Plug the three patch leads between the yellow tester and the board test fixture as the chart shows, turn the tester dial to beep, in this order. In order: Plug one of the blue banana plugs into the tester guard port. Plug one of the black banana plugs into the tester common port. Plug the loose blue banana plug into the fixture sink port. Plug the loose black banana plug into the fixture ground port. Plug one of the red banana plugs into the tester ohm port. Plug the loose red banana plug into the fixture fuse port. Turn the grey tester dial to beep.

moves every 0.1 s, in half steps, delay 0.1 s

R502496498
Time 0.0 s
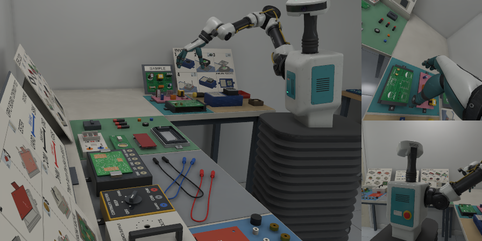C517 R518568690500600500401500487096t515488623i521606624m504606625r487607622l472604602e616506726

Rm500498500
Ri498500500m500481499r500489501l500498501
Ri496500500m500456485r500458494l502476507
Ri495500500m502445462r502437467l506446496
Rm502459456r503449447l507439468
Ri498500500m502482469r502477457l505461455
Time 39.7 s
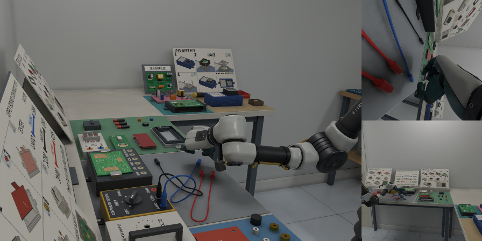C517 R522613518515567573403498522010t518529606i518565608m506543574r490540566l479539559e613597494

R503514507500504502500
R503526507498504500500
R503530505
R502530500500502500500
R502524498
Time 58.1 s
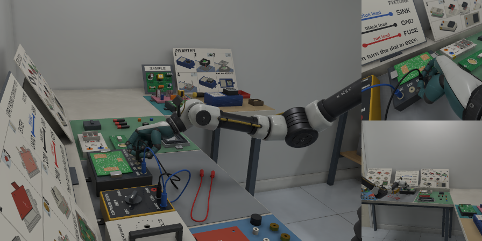C517 R475607488467572439410495543002t518534607i518557608m507545564r490543556l478542551e594582503

R502508498t501519488i504482487
R502514498500500502500t502524484i505478483
R504518499m500500499r500501499
R502518498502500502500i505477483l500500499
R502520500
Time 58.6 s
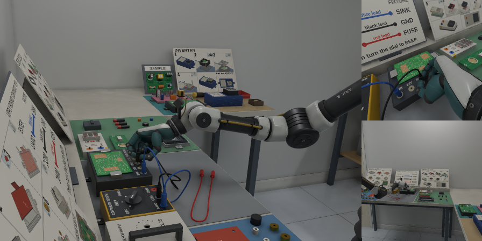C517 R475608488466571439410493543001t519534606i519557608m507545564r490543557l479542552e594582503

R502524500
R502526500
R502526498500500500500
R502520498
R504518499502500500500
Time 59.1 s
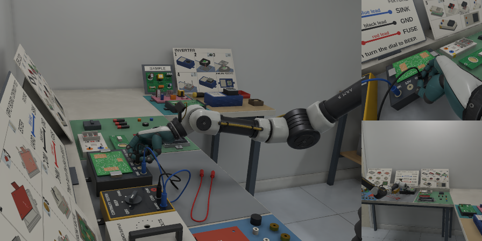C517 R475610488464571439410491543001t519534606i519556608m507545563r490543556l478542551e595583502

hold
hold
R502508498t500519489i504482488
R502500498t500507497i501493497
R502494498t500499500i500501500
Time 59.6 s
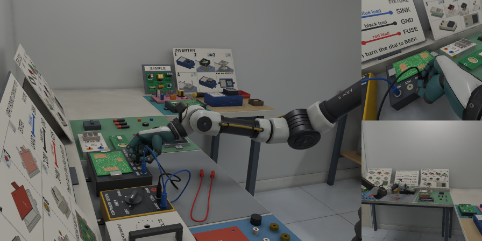C517 R475610488464571440410491543001t519534606i518556608m507545563r490543556l478542551e595583502

R502492498t500496501i500503500
Rt500494501i499506500
R504488499t499492501i499509500m500499505r500498503l500499504
R509478504502500500500t498497499i499506499m500500506r500499503l500499503
R516466512506498499500t499500499m500500506r500498506l501498506
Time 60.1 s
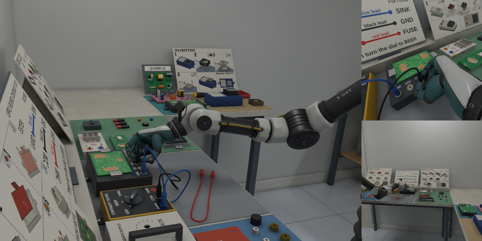C517 R475609489465572440410492543012t519527607i518564608m507544566r490542558l478541553e595583503

R531456517521492496500t499502499m500500506l500499503
R545452518539484492500m500499505l500500503
R553460510552480489500r500500502l500500502
R553474503556478488500r500500502
R551486499558478486500r500500502
